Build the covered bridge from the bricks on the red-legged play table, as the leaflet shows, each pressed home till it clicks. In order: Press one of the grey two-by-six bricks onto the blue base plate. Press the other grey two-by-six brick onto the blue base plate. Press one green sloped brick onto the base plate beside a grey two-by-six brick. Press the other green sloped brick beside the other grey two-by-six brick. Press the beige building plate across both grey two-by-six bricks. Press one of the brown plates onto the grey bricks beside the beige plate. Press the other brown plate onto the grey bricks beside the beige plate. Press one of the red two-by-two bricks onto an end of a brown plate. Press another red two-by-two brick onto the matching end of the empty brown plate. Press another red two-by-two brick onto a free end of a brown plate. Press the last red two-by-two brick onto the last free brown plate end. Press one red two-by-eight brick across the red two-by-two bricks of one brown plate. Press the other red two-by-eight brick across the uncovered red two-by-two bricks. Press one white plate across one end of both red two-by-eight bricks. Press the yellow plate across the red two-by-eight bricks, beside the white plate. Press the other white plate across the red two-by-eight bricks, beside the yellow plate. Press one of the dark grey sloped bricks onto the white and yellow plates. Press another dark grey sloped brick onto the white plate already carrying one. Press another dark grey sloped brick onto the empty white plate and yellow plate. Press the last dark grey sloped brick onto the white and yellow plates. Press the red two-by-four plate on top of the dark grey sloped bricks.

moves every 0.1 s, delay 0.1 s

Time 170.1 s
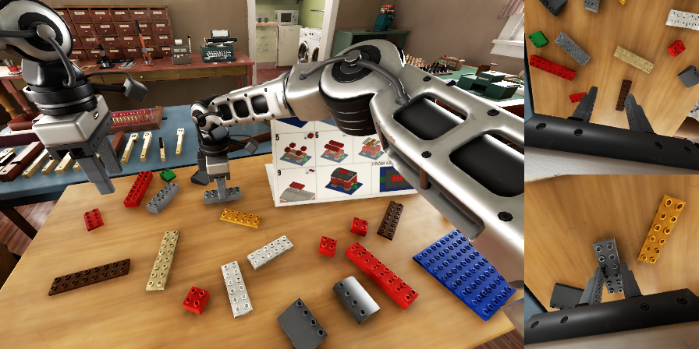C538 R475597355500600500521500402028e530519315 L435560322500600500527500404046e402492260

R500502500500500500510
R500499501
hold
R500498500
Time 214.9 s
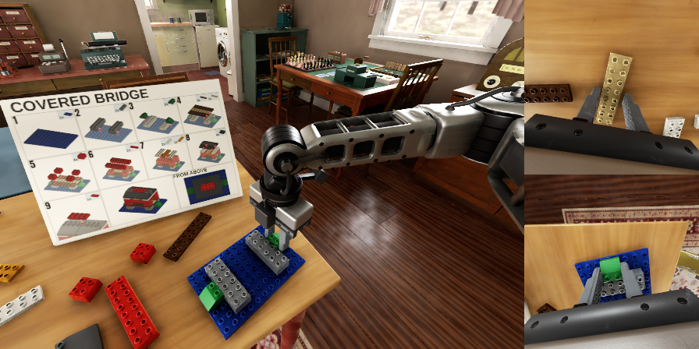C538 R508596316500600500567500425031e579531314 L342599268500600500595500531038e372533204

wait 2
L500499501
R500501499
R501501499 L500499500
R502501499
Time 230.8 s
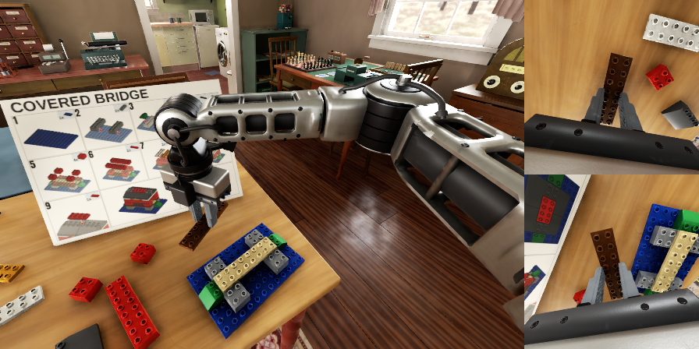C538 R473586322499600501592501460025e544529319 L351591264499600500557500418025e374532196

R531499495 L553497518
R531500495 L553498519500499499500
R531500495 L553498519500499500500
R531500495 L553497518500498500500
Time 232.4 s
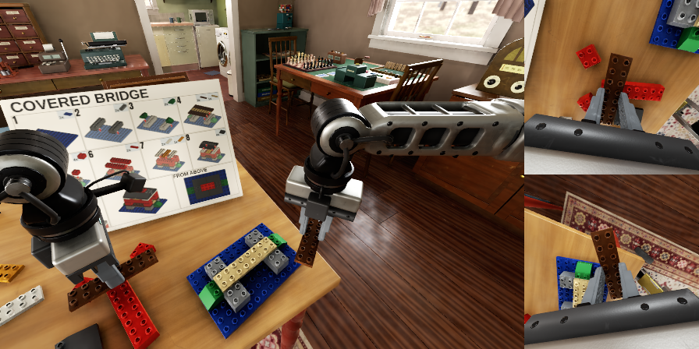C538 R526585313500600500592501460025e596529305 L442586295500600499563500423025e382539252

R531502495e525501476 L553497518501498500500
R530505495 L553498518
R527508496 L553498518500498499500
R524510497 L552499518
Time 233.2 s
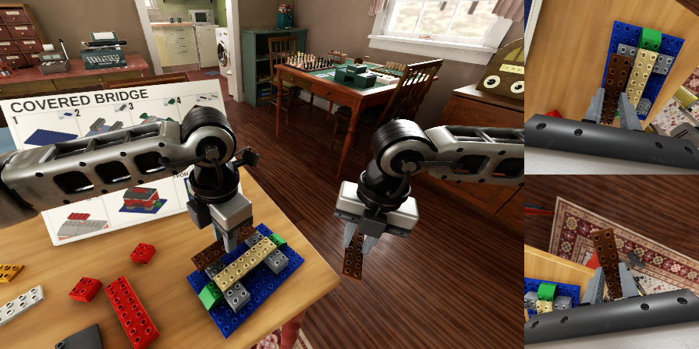C538 R546592309500600500592500460025e614532287 L486588310499600500567500425025e419540284

L505509502
R500501500
hold
hold
L501502498
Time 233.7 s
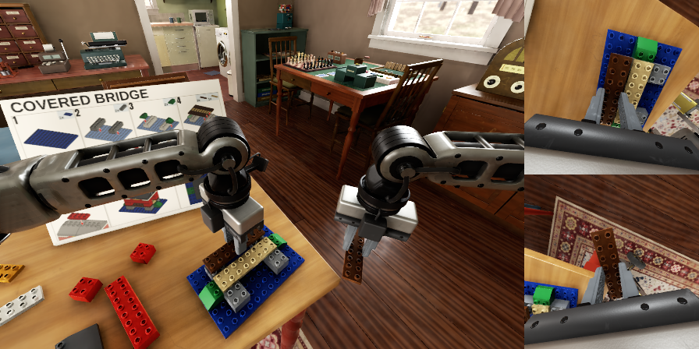C538 R546593309500600500592500460025e614533287 L487590310500600500567500426025e420541284

L502503497499499500500
L502504497
L500504499500500500500
hold
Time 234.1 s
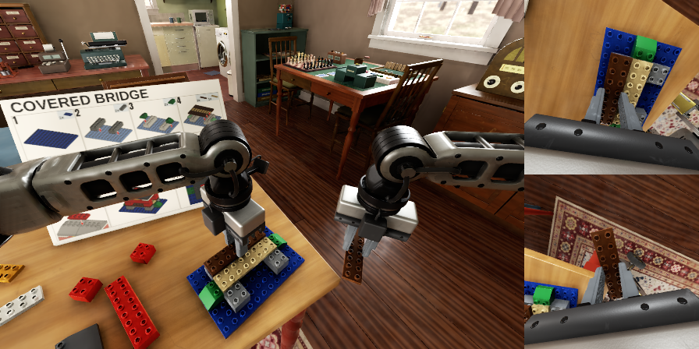C538 R546593309500600500592500460025e614533287 L488591309500600500567500426025e421542284

hold
L500502500500500500510
L500502500500500500506
L500501500
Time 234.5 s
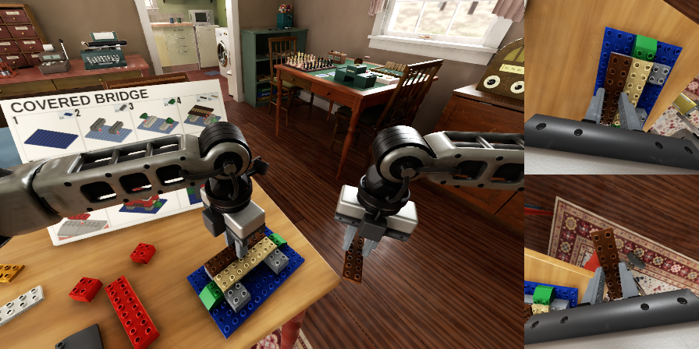C538 R546593309500600500592500460025e614533287 L488592309500600500567500426034e421542284

hold
L500499500
L500495500
L500493500
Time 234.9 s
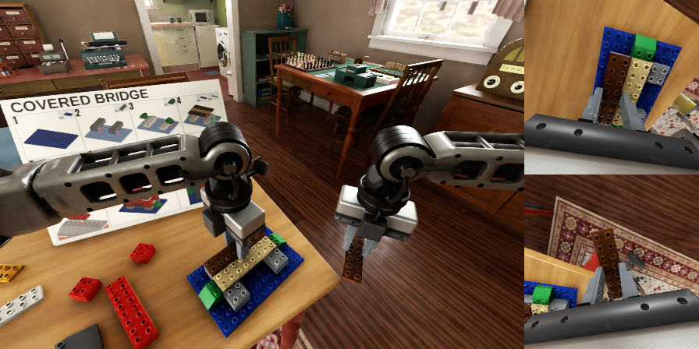C538 R546593309500600500592500460025e614533287 L488591309500600500567500426031e421542284

hold
hold
hold
L500500500500500500479
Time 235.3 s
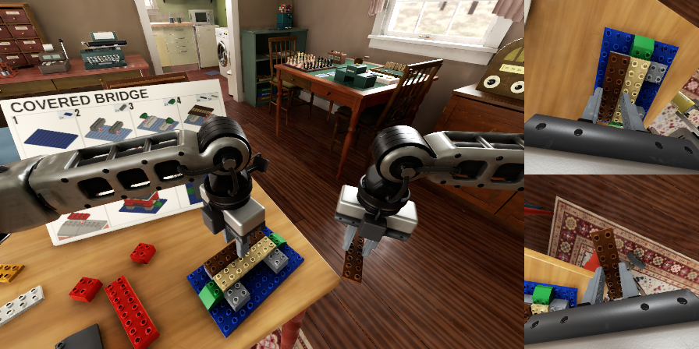C538 R546593309500600500592500460025e614533287 L488590309500600500567500426031e421541284

hold
hold
hold
L500503501
L500509501
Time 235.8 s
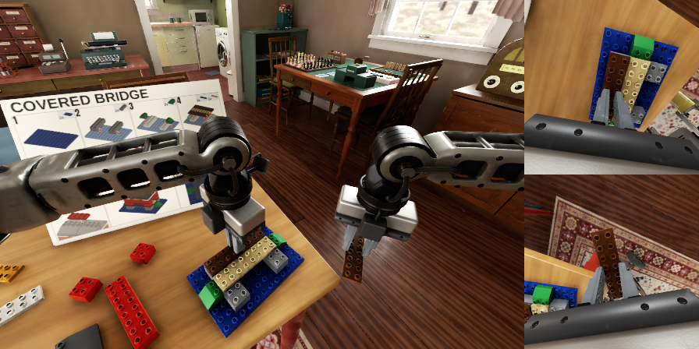C538 R546593309500600500592500460025e614533287 L488590309500600500567500426009e421541284

L500514501
L500516500
L500518500
hold
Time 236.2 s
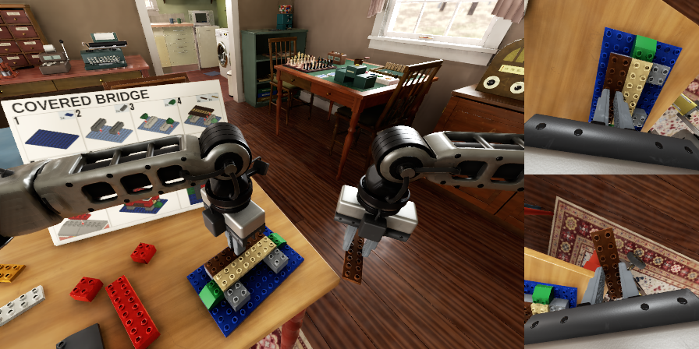C538 R546593310500600500592500460025e614533287 L488592310500600500567500426009e421542285

L499513500
L499506500
L500502500
hold
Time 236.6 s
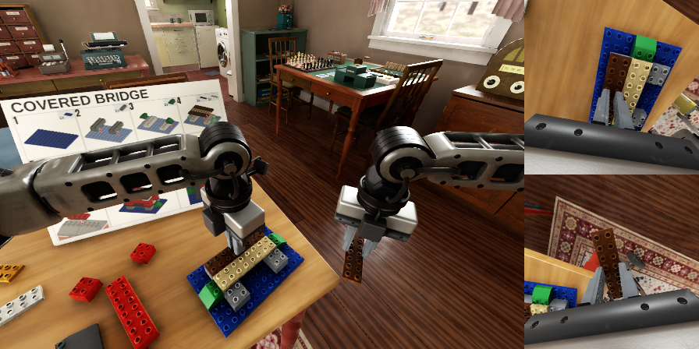C538 R546593309500600500592500460025e614533287 L488591310500600500567500426009e421542284

hold
hold
hold
R498500500 L494494498500502500537
R495499499500501500500 L487487494500504500500
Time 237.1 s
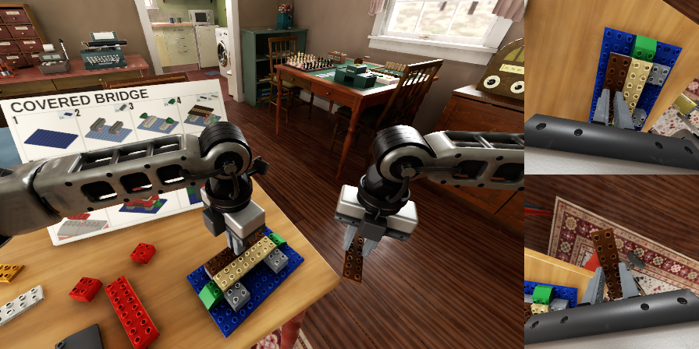C538 R546593309500600500592500460025e614533287 L488591310500600500567500426011e420541284

R491498498500502500500 L472485487500506500500
R488498496500503500500 L459490480500508500500
R484497495500504500500 L451495477500509500500
R481496495500505499500 L450498476500509500500
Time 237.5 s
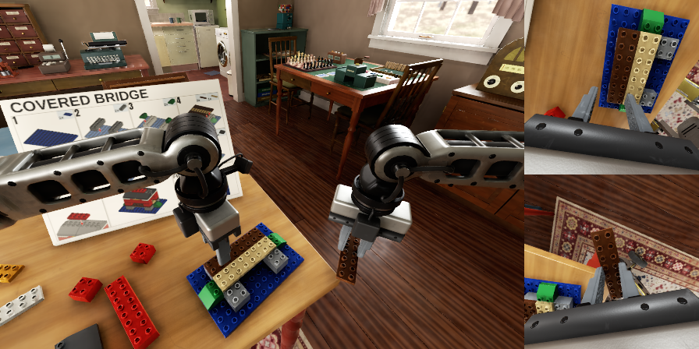C538 R542592308500600500590500457025e611532291 L474586303500600500559500420046e404539277

R478496495500506500500 L450500476499509500500
R477496494500506500500 L450500476499509500500
R477496493500506500500e480494519 L451500476499509500500
R477495494500506500500 L451501476500509500500
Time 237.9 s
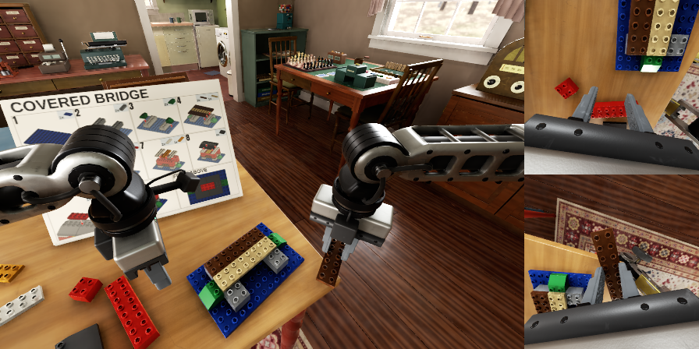C538 R534591306500600500587500450025e605532298 L455586294500600500550500413046e390539264

R476495494500506500500 L450501476500509501500
R476496494500505500500 L450500476499509501500
R477496494500505501500 L451500476499509500500e478492441
R477496494499506501500 L451500476500510500500e483491438
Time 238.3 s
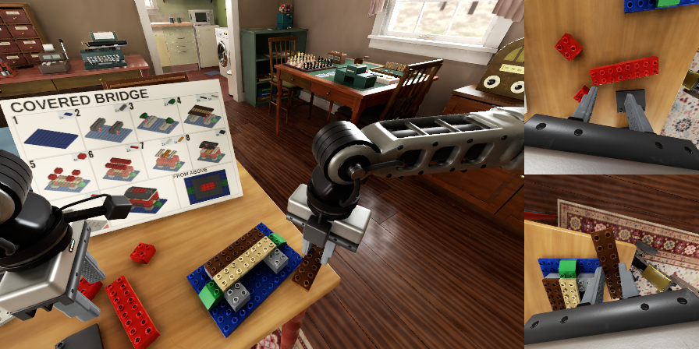C538 R524589304501600500582500443025e595530306 L434586284500600500537500407046e376538242

R477496494499506500500 L450500477500510501500e489490440
R477496494500506500500 L450500477499509501500e495493442
R477496494500506500500 L450500477499509500500
R477498493500506500500 L450500476500509500500
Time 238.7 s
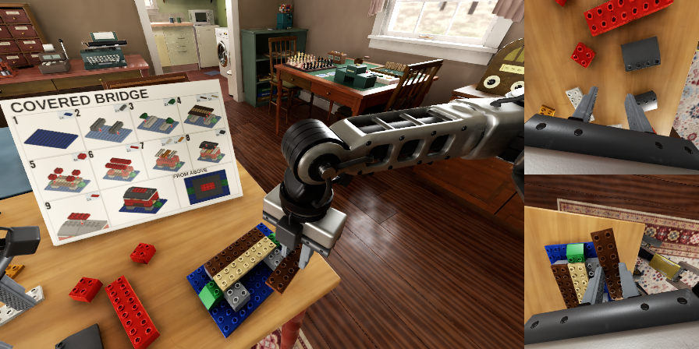C538 R512587301500600500576500435025e582529313 L410586273500600500523500403046e371534210

R477499494500505500500 L450500476500510500500
R479500495500505500500 L450500476500510500500
R482502495500505500500 L451501476500509501500
R485504496500504501500 L451501477500509501500
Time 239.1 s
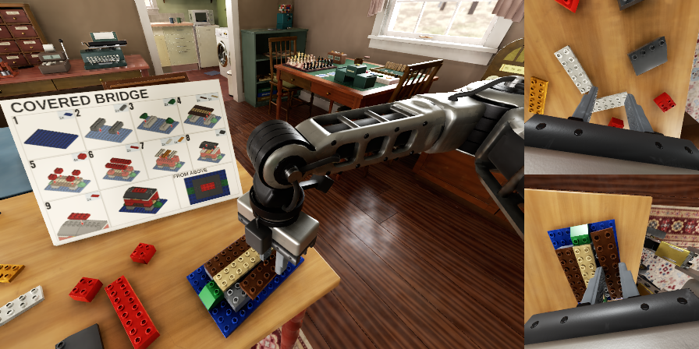C538 R503587298500600500570499429025e572529317 L389586263501600500509500400046e375530190

R490507498500503501500 L454504478500509500500
R494508499500502500500 L459508480500509500500e508498482
R498506499 L471511486500507501500e505501489
R500504500 L484511493500504501500
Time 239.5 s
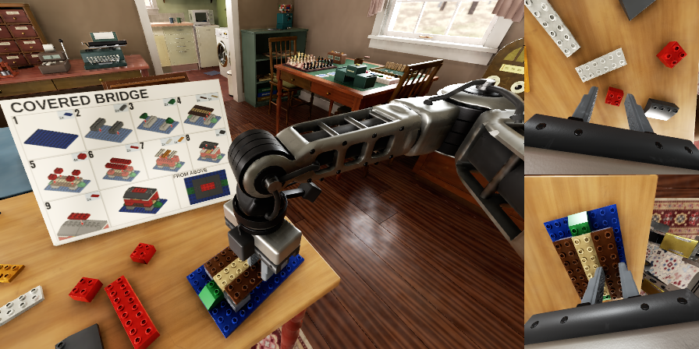C538 R499589297500600500568500426025e568530318 L370588254501600500497500400046e379529182

R501503500 L494507497
hold
L500501500
hold
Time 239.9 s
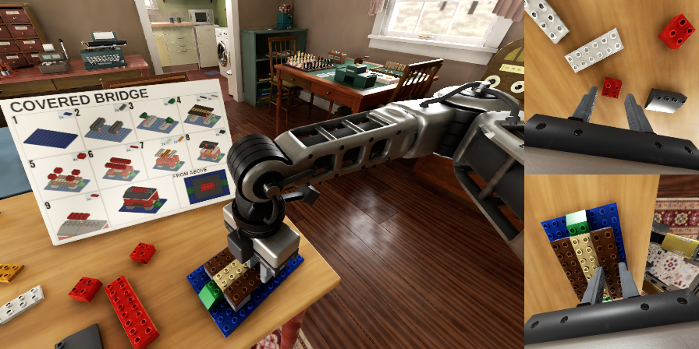C538 R499590297500600500568500426025e568531318 L367591253500600500494500400046e379529182

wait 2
R498501502 L501505500
R497502503500501500500 L501511500
R498503502 L501515501500501500500
R500504501 L501514501
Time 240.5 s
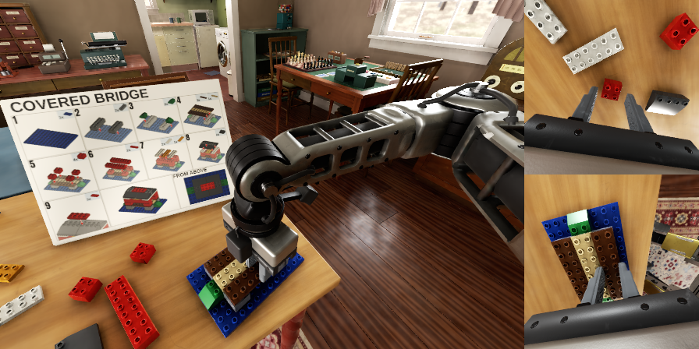C538 R499590298500600500567500426025e568531318 L368594253500600500494500400046e379529182

L500511500
L499506500
L500503500
hold
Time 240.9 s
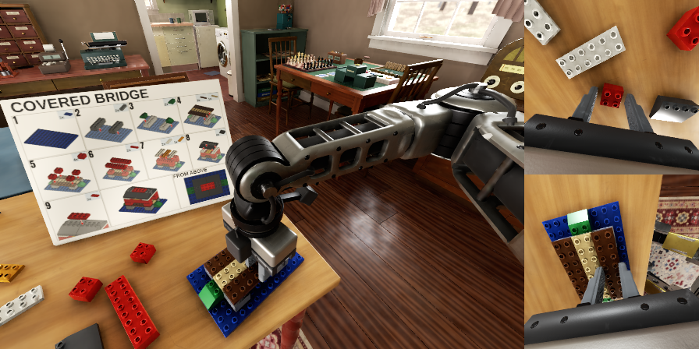C538 R498591298500600500567500426025e568531318 L368598253500600500493500400046e378529183

L500500500
hold
R500503500 L500499500500500500460
R500502500 L500500501500500500460
R500501499 L500500501500500500462
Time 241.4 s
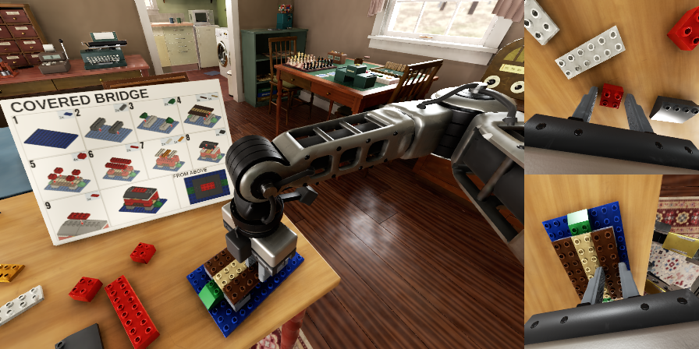C538 R498590298500600500567500426025e568531318 L368598253500600500494500400031e378529183

R500502499
R499503498
R500503498
R502503499
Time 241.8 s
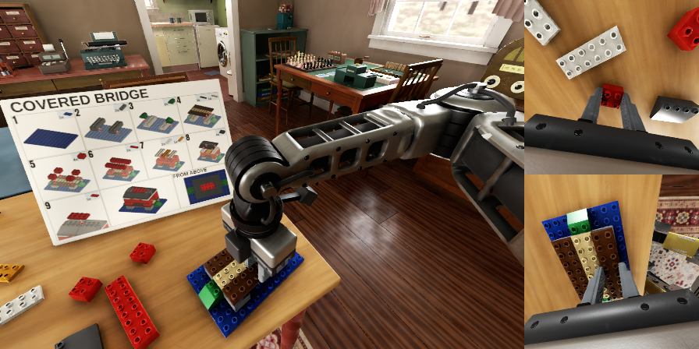C538 R498591298500600500567500426025e568531318 L368598253500600500494500400030e378529183

R503503501
R503503502
R499501503
R497500501
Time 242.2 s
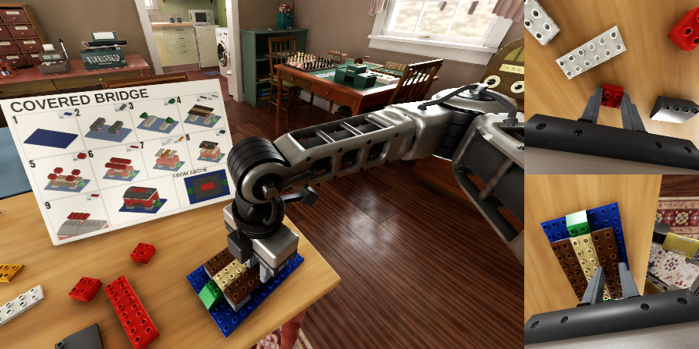C538 R499591298500600499567500426025e568531318 L368598253500600500493500400030e378529183

R498500499
R499500498
R500500498
hold
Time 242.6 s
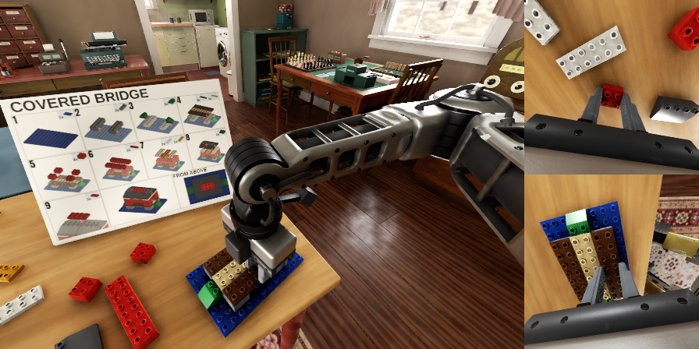C538 R498591298500600500567500426025e568531318 L368598253500600500494500400030e378529183

hold
hold
R500500500500500500510
R500500500500500500506
hold
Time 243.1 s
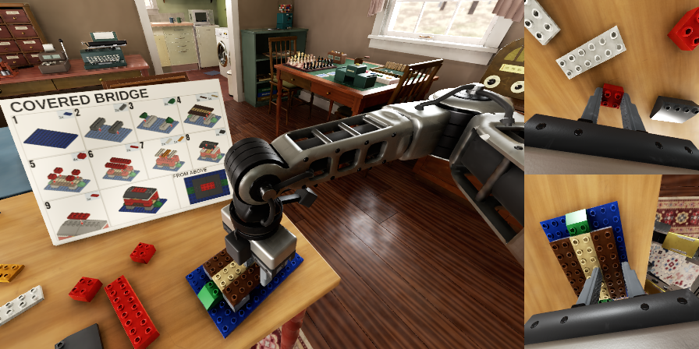C538 R498591298500600500567500426033e567531318 L368598253500600500494500400030e378529183

hold
R500498500
R500495500
R500494500
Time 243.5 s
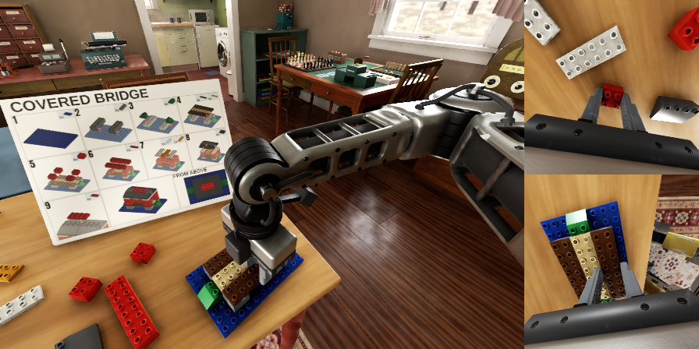C538 R498591298500600500567500426031e568531318 L368598253500600500494500400030e378529183

hold
hold
hold
R500500500500500500479
hold
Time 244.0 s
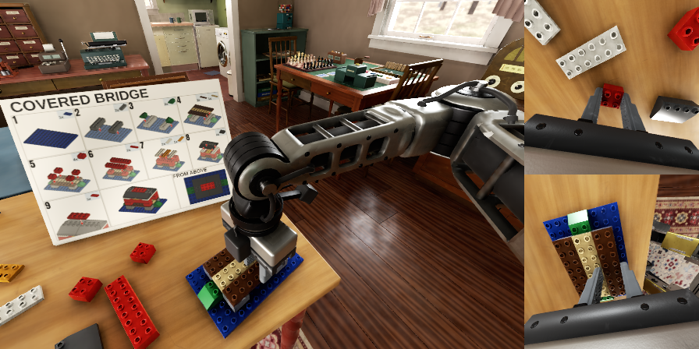C538 R498589298500600500567500426031e568530318 L368598253500600500494500400030e378529183

hold
hold
R500504500
R499509500
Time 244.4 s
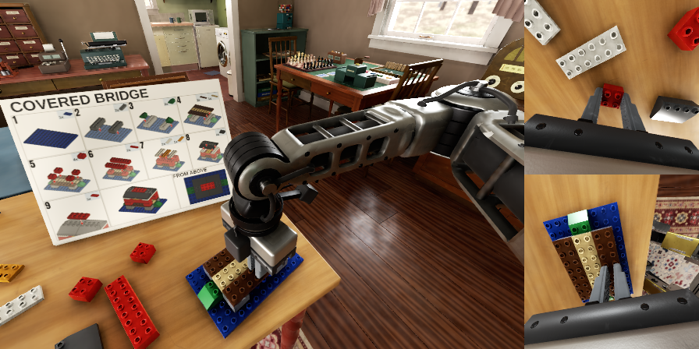C538 R498589298500600500567500426009e568530318 L368598253500600500494500400030e378529183

R499513500
R499516501
R499518501
hold
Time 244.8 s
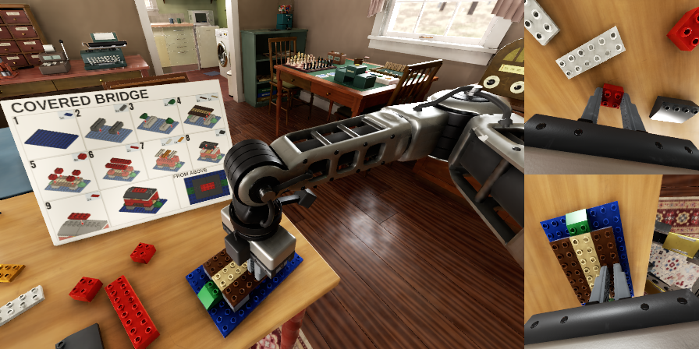C538 R498592298500600501567501426009e567532318 L368598253500600500494500400030e378529183

R500512500
R500505500
R500502500
R500501500
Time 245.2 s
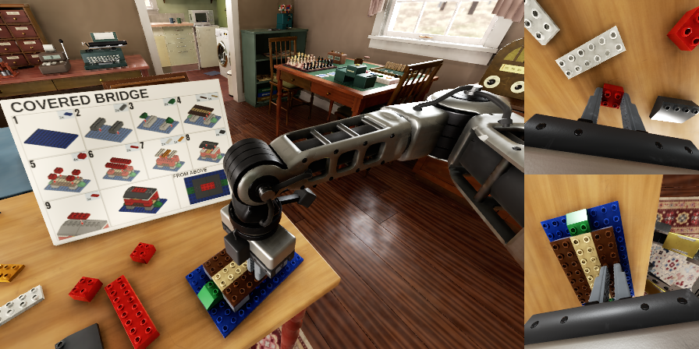C538 R498591298500600500567500426009e567532318 L368598253500600500494500400030e378529183

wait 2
R500499500 L506492502500501500500
R500496501 L515485505499504500500
R501492504e501492499 L532483510499507500500
R501490508 L546487514500509499500
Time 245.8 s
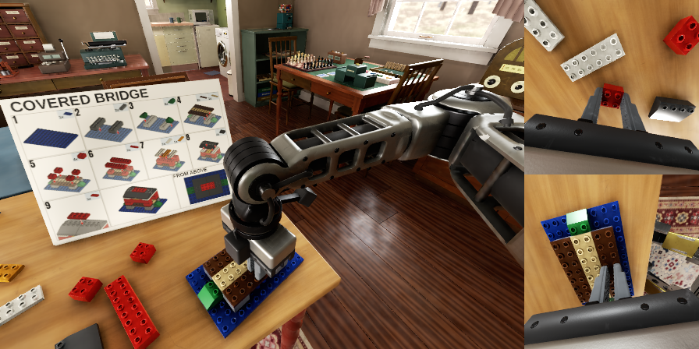C538 R498591298500600500567500426009e567531318 L371595254500600500491500400030e378529183

R502490514 L553491516500509499500
R503490520 L554494517500509500500
R504492523 L555496517500510500500
R504494524 L555496516500510499500
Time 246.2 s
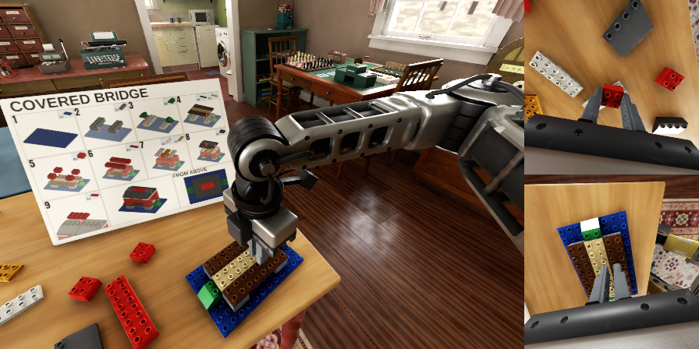C538 R499586304500600500567500426009e570528317 L392590260500600500478500402030e375530191

R505496525 L555496517500510499500e489509547
R504496525 L554496517500510499500e493507555
R504497525 L554496517500509500500e497507561
R504497525 L555496517500509500500e503508567
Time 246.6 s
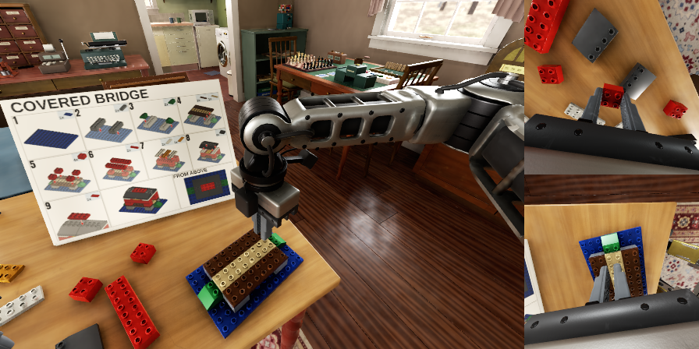C538 R501584315500600500567500426009e573528316 L418589268500600500462500407030e371535218

R505497526 L555496517500510499500e512508570
R504498526 L555496517500510499500e520505571
R504499525 L555496517500510499500
R504499525 L555496517500510500500
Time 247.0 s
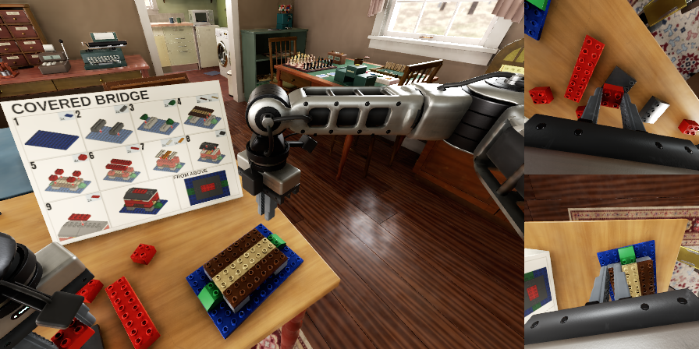C538 R503583326500600500567499426009e574528316 L442587275500600500449499414030e379538248

R505499524 L555495517500510500500
R504501523 L555496517500510499500
R503503520 L555496517501509499500
R503504517 L554496517501509499500
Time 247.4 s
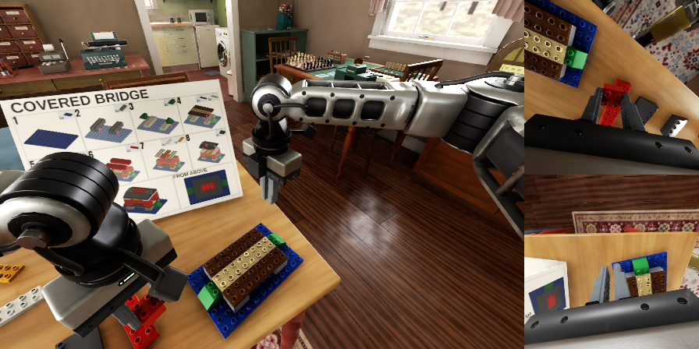C538 R505583335500600500567500426009e574528316 L462585282500600499439499421030e392538267

R502505513 L552499516500509499500
R501506509 L547504515500509499500
R501506505 L533509510501507500500
R501505502 L518511505501505500500
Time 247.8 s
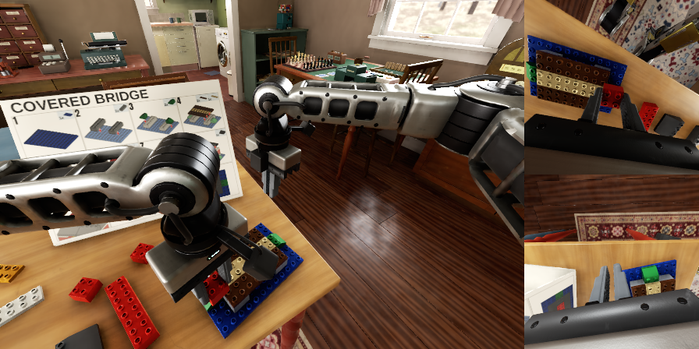C538 R506585341500600499567499426009e573529316 L484585288500600499429499429030e413538282

L507507502
L502503501
hold
hold
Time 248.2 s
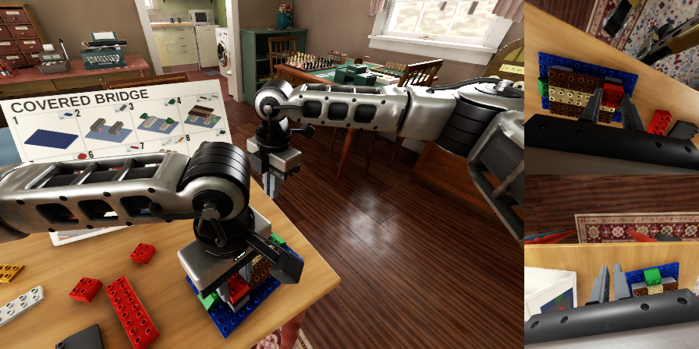C538 R506586342500600500567500426009e573530316 L489588290500600500426500433030e418540284

L500502500
L500503499
L500504499
L500504500
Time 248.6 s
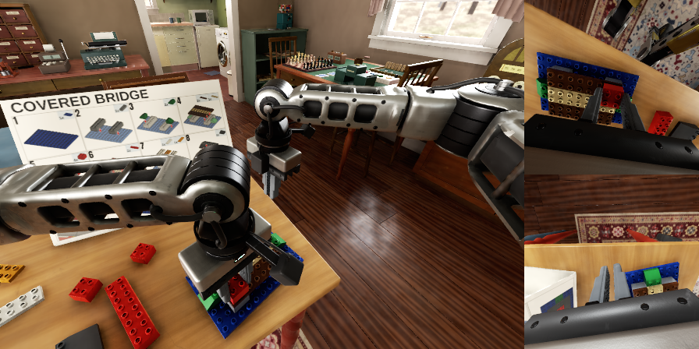C538 R506586342500600500567500426009e573530316 L489589289500600500426500433030e418540283

hold
hold
L500504500
L500507500
L500509500
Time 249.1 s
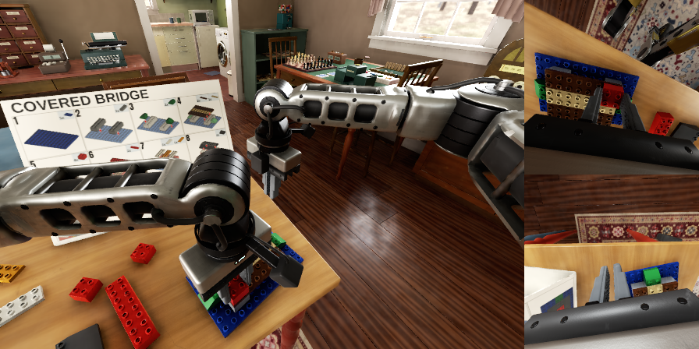C538 R506586342500600500567500426009e573530317 L489590290500600500426500433030e418541284

L500509500
hold
hold
L500505500
L500502500
L500501500
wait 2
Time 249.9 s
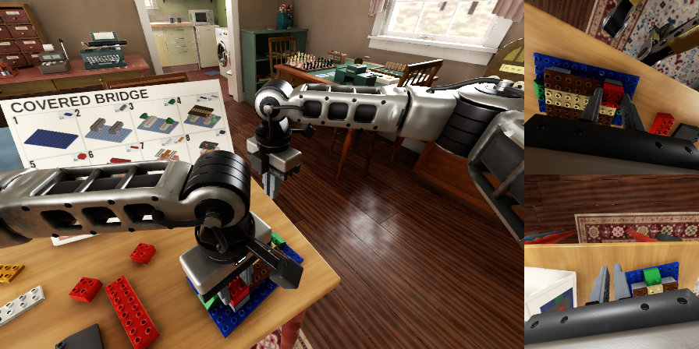C538 R506586342500600500567500426009e573530316 L489590290500600500426500433030e418541283

hold
L500500500499500500510
L500498500499500500508
L500497500
L500495500
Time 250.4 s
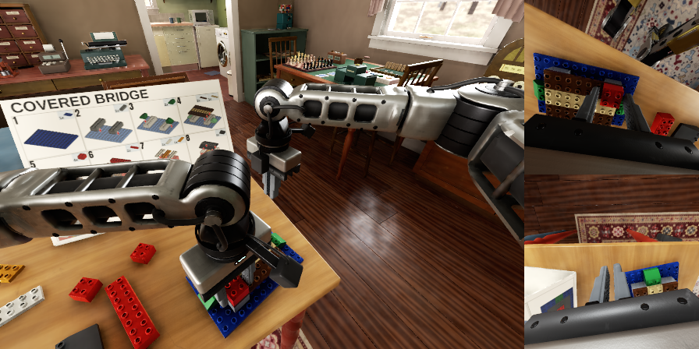C538 R506586342500600500567500426009e573530316 L489590289500600499426499433039e418541283

L500488500
L500481500
L500481500
L500486500
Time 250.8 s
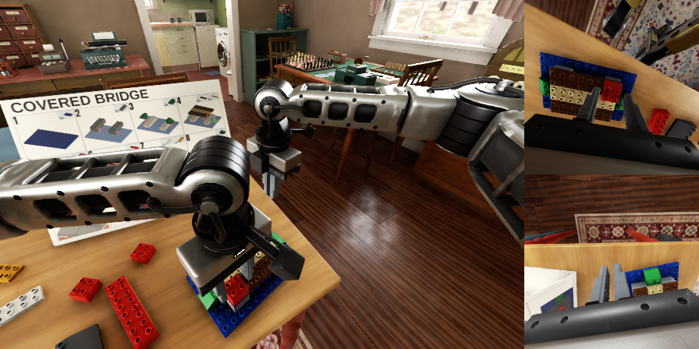C538 R506586342500600500567500426009e573530316 L489585289500600499426500433038e418538284

L500493500
hold
L500500500
hold
B500500501
B500500511
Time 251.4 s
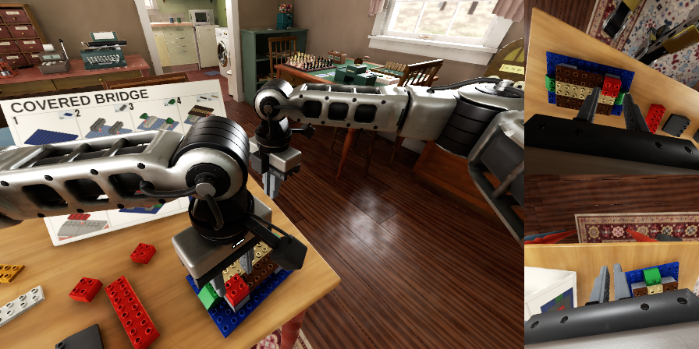C538 R506586342500600500567500426009e573530316 L489581289500600499426499433038e418536284

B499500528
R498500500500499500500 L499500500 B498500546
B497500556
B498500556
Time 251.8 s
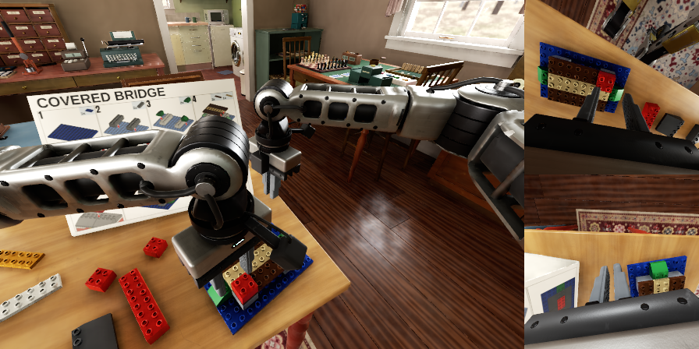C538 R506586342500600500567500426009e573530316 L489581289500600499426499433038e418536284

R500500500 B498500547
B499500531
R501500500
R502500500 L501500500
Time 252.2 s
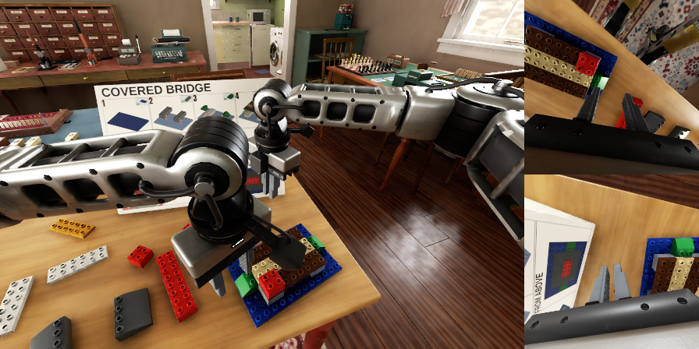C538 R505586342500600500568500426009e573530317 L489581289500600499426500433038e418536284

hold
hold
hold
R497500499500499500537 L490500499500500500508
